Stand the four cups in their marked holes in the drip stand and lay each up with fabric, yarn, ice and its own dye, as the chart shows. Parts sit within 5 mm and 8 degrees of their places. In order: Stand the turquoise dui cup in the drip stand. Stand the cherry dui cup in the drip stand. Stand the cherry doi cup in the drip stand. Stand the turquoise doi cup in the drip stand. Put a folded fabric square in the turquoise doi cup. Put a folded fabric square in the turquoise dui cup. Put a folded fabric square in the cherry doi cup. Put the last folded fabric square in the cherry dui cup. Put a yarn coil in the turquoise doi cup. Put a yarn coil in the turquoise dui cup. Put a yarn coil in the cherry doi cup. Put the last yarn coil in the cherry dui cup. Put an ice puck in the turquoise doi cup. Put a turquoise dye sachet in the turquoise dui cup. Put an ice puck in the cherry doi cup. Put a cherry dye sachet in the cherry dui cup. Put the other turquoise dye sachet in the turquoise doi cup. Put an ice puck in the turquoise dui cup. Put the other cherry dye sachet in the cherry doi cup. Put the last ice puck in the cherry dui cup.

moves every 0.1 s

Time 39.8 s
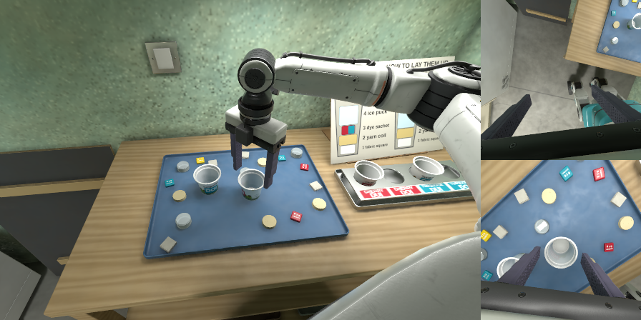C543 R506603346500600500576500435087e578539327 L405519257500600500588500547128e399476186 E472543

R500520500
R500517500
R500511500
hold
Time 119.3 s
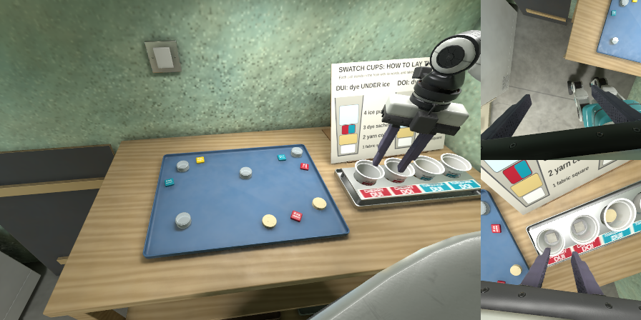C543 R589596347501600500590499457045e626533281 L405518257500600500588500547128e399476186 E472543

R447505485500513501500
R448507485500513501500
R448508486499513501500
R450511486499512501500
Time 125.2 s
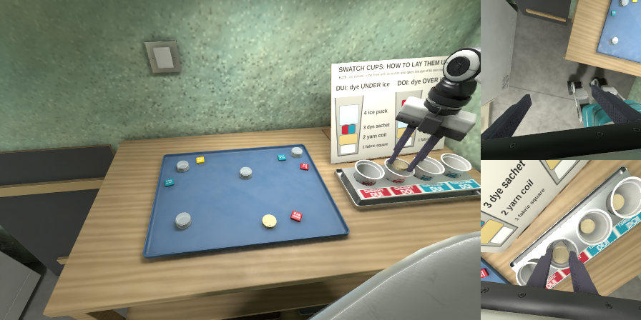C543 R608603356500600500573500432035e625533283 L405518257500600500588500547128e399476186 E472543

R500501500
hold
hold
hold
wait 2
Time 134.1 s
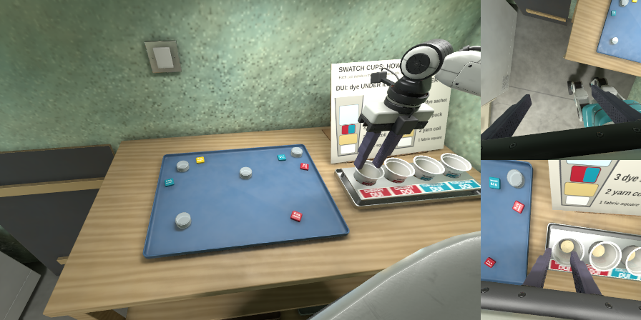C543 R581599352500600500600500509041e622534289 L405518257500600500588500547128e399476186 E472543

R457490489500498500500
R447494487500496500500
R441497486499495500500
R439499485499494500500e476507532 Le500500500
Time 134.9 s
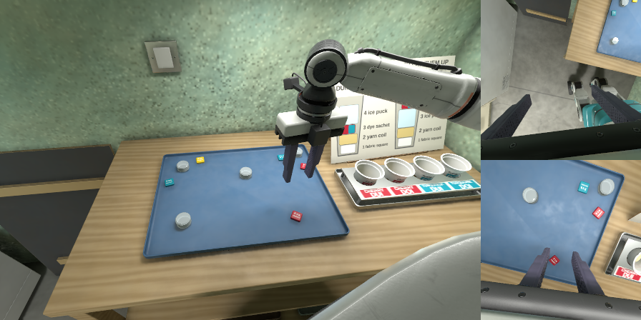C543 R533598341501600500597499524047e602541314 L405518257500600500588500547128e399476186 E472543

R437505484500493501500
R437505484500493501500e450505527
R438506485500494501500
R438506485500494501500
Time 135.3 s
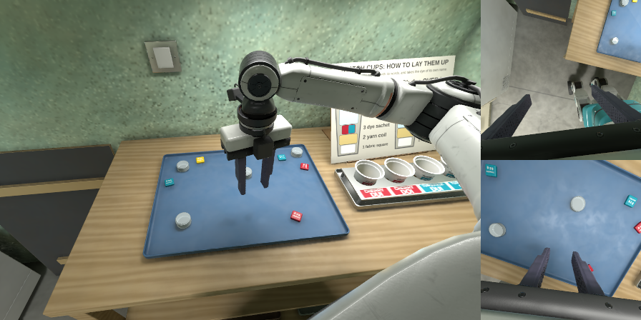C543 R503600333501600500594499535047e579544326 L405518257500600500588500547128e399476186 E472543

R438508484500493501500
R439508484500493501500
R442509485500495501500
R447509487500496501500
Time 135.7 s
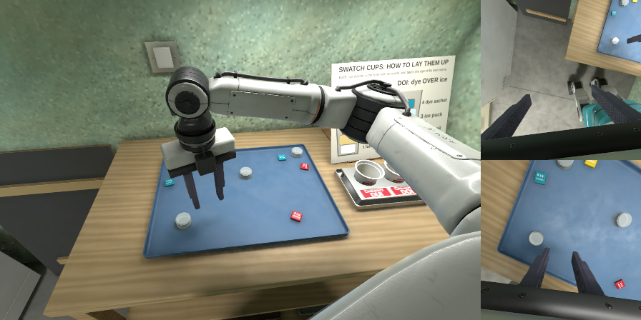C543 R477604326501600500590499543047e553547330 L405518257500600500588500547128e399476186 E472543

R457509490500497501500
R467508492501497501500
R478508495e481499497
R486506497
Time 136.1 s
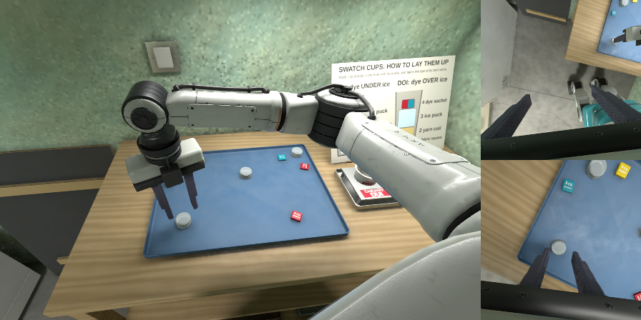C543 R464607323501600500589499546047e538548328 L405518257500600500588500547128e399476186 E472543

R493503500
R498501500
hold
hold
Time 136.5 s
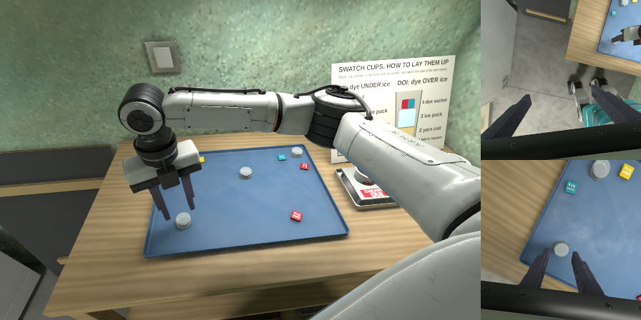C543 R462608323500600500589500546047e537548328 L405518257500600500588500547128e399476186 E472543

R501505500
R501511500
R502518501
R501522501
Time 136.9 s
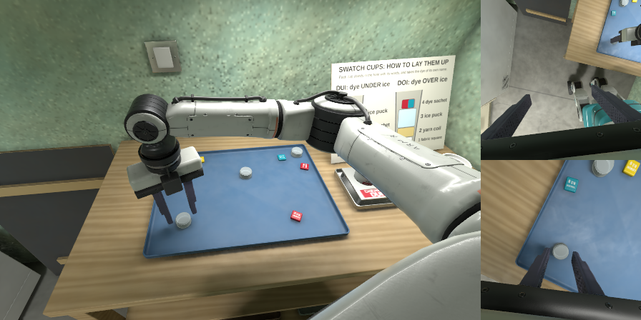C543 R463614323500600500589500546047e538550328 L405518257500600500588500547128e399476186 E472543

R501519500
R500513499
hold
hold
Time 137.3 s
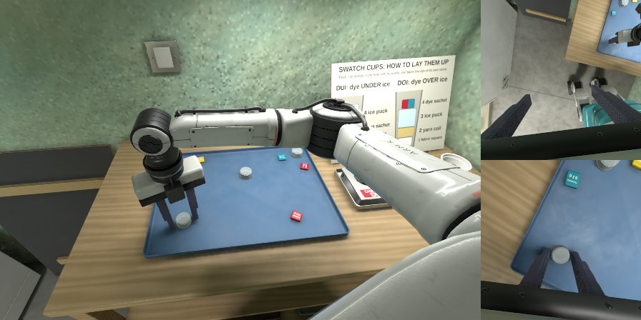C543 R463618323500600500589500546047e538553327 L405518257500600500588500547128e399476186 E472543

R500500501500500500486
hold
R500500500
hold
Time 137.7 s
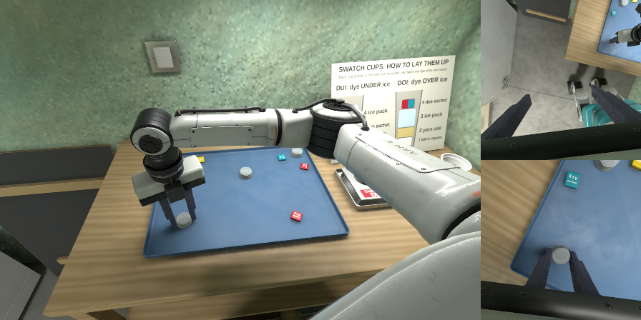C543 R463618323500600500589500546036e538553327 L405518257500600500588500547128e399476186 E472543

hold
hold
R503495501500500500497
R507489501500500500497
R517485503500500500497
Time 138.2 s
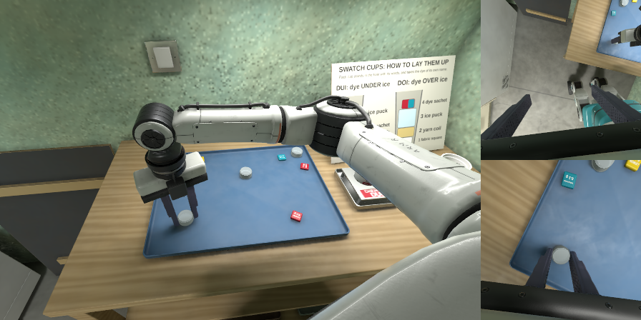C543 R465615324500600500589500546036e539553328 L405518257500600500588500547128e399476186 E472543

R528484505500501500497
R542484507
R552484507499502500500
R558486506499502499500e556490499
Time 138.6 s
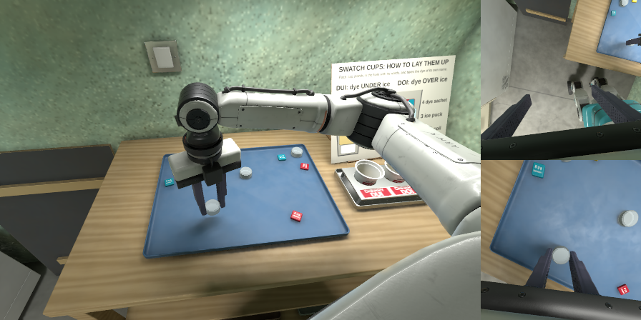C543 R481609326499600501590501544036e557550329 L405518257500600500588500547128e399476186 E472543

R562488505499502499500
R563490504499503499500
R564491503499503499500
R564491502499503499500
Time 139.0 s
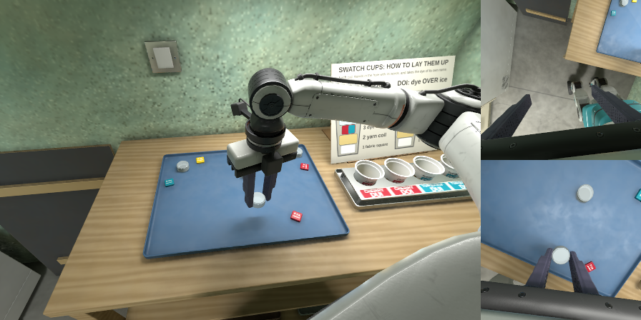C543 R512604328499600500592501540036e584546324 L405518257500600500588500547128e399476186 E472543

R564492502499503499500
R564493502500503499500
R564494502500503499500
R564494502499503499500
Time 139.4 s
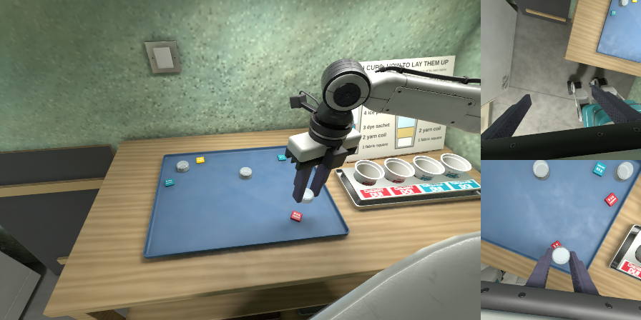C543 R536601329499600501593501536036e609541307 L405518257500600500588500547128e399476186 E472543

R563494503499503499500
R563495503500503499500
R564495504500504499500
R564495506500504499500e521489453
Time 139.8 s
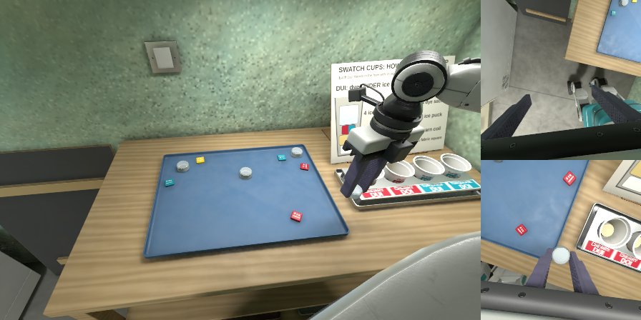C543 R568598330500600500595500531036e624533285 L405518257500600500588500547128e399476186 E472543

R563496507500503499500e515493458
R562496510500503499500e510494466
R563497512500504499500e506494474
R562498514500504499500e504496481
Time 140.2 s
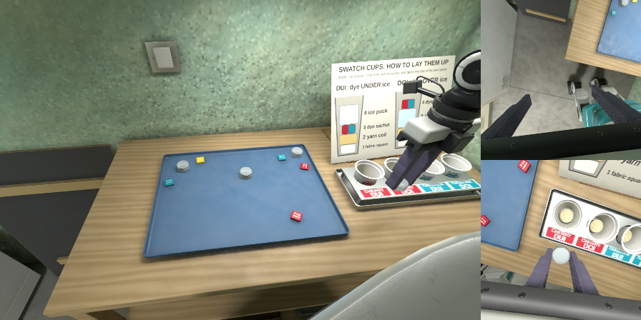C543 R592597334499600500596501527036e629530269 L405518257500600500588500547128e399476186 E472543

R562498516500503499500e502497489
R561498519500503499500e500498499
R560499522500503499500e499503507
R558500526501502499500
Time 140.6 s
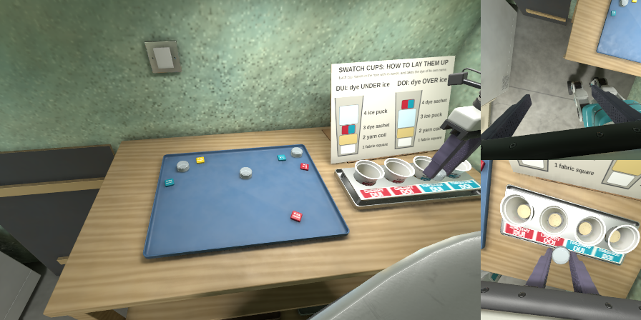C543 R622596343499600499598502522036e629530268 L405518257500600500588500547128e399476186 E472543

R556501529501502498500
R552501530500502498500
R546502531500502498500
R537504527501502498500
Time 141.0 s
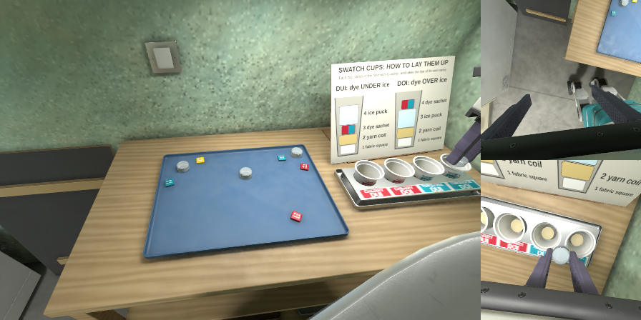C543 R643597355499600499598501519036e626533281 L405518257500600500588500547128e399476186 E472543

R528505522
R518506516
R509506511
R503504506500500499500
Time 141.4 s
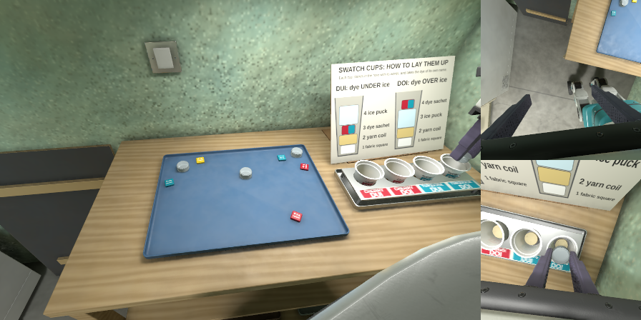C543 R650599360500600500598500518036e621535291 L405518257500600500588500547128e399476186 E472543

hold
R500500501
hold
hold
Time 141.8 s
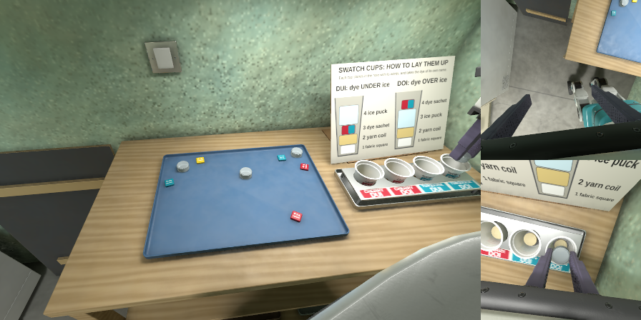C543 R651599361500600500598500518036e621536292 L405518257500600500588500547128e399476186 E472543

R499503500
R500505500
R501508500
R500509500
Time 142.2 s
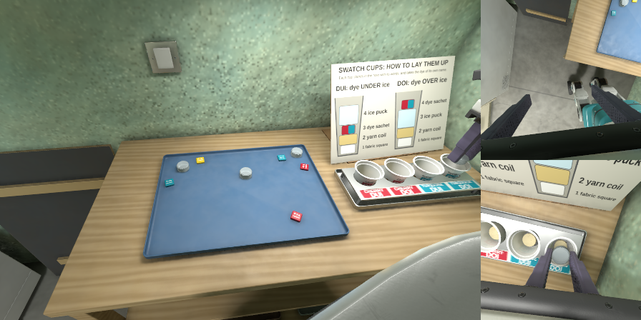C543 R651602361500600500598500518036e621536292 L405518257500600500588500547128e399476186 E472543

R500508500
R500505500500500500510
R500502500500500500506
hold
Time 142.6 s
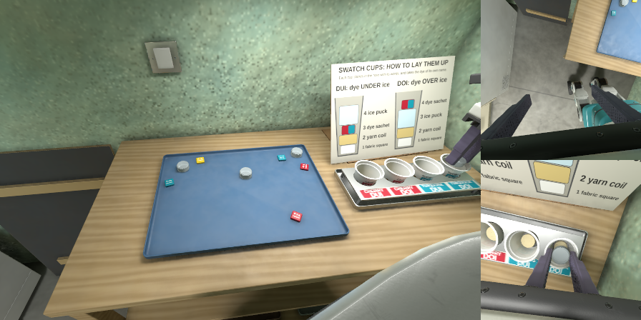C543 R651604361500600500598500518036e621536292 L405518257500600500588500547128e399476186 E472543

hold
hold
hold
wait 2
R500494500
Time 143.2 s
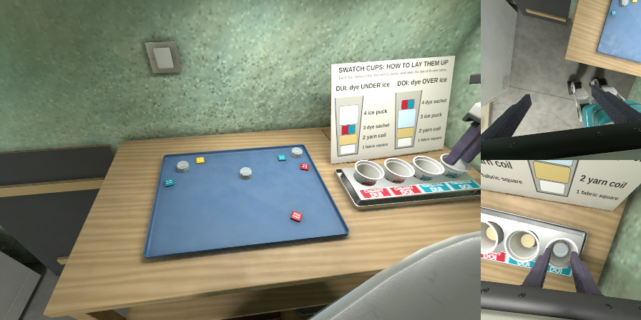C543 R651604361500600500598500518042e621536292 L405518257500600500588500547128e399476186 E472543

R498487500
R489482500500499500500
R478479499500497500494
R462483499500494500500
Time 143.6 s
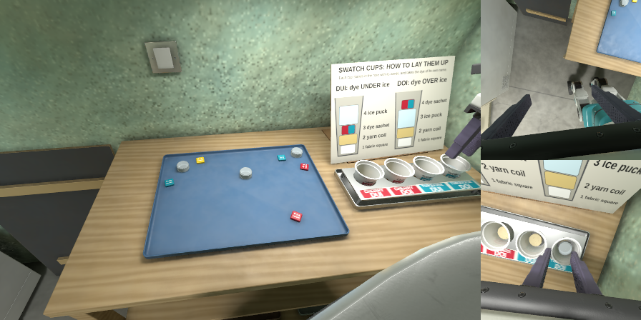C543 R646597361500600500598500520042e622535290 L405518257500600500588500547128e399476186 E472543

R450490499501491501500
R441495498501489501500
R437498497500487501500
R435501498500486502500
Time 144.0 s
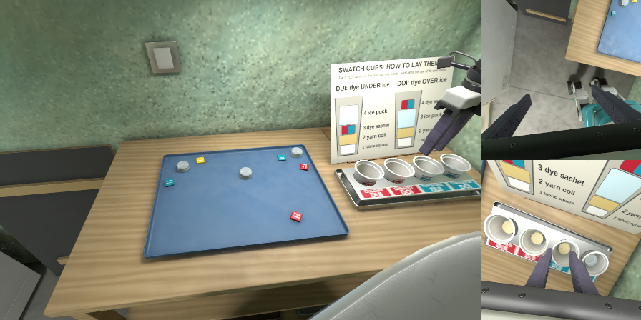C543 R622593360501600502593498536036e624533284 L405518257500600500588500547128e399476186 E472543

R435503498500486502500
R436503498500485502500
R435503498500484502500
R435504498500483501500
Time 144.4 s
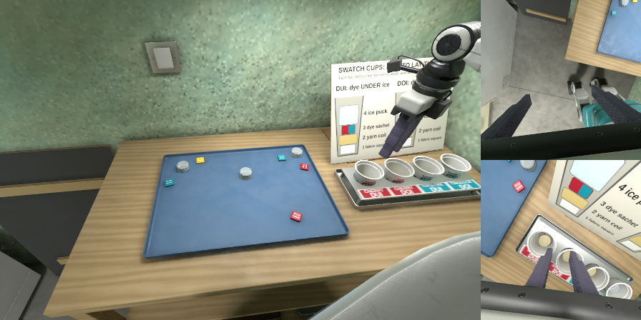C543 R598594359500600502585499553036e622534288 L405518257500600500588500547128e399476186 E472543

R436504498500483501500
R437504498500483502500
R437504498500482502500
R436505498500482501500e477509531
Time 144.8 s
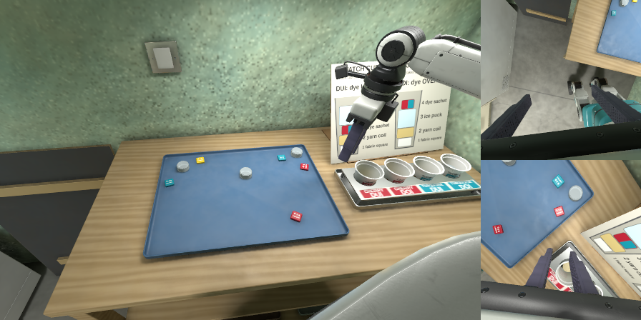C543 R570596359498600502568500573036e615538300 L405518257500600500588500547128e399476186 E472543

R436505499500482501500e472507532
R436504499501482502500
R437505498501482502500
R437506498500482501500
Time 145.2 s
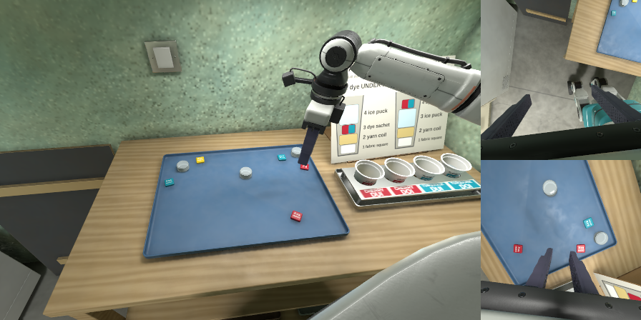C543 R538598358496600502543500590036e602541314 L405518257500600500588500547128e399476186 E472543

R436506498500482501500
R436506498501482502500
R437505498501483502500e454503521
R437505498500484501500
